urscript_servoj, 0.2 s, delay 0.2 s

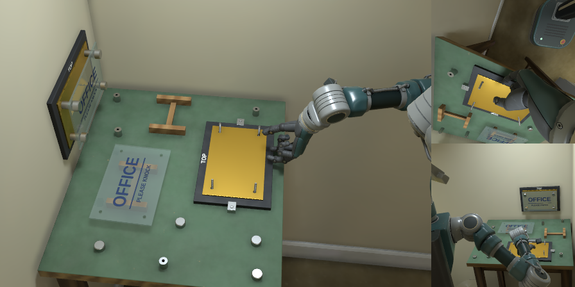R joints -54 37 42 138 37 -73 -142, 282 -456 921, 78 -48 -41, -35 22 -91, 15, tips 23 35 126, 21 91 126, 5 40 63, -13 89 124, -20 38 54. Torso joints 742. Base. Camera 618 444 1919, -15 -67 -73, -98 20 1
servoj([-0.9342, 0.6448, 0.7357, 2.4018, 0.6391, -1.2804, -2.4793])
rq_move(214)
set_thumb([0.023, 0.035, 0.126])
set_index([0.021, 0.091, 0.126])
set_middle([0.005, 0.040, 0.063])
set_ring([-0.013, 0.089, 0.124])
set_little([-0.020, 0.038, 0.054])
set_torso([0.742])
set_base([0.000, 0.000, 0.0000])

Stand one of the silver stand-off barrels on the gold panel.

servoj([-0.9082, 0.8238, 0.9078, 2.3933, 0.9463, -1.5377, -2.4339])
rq_move(244)
set_thumb([0.017, 0.048, 0.121])
set_index([0.021, 0.093, 0.125])
set_middle([0.005, 0.040, 0.064])
set_ring([-0.012, 0.094, 0.122])
set_little([-0.021, 0.037, 0.055])
set_base([0.000, 0.000, 0.0003])
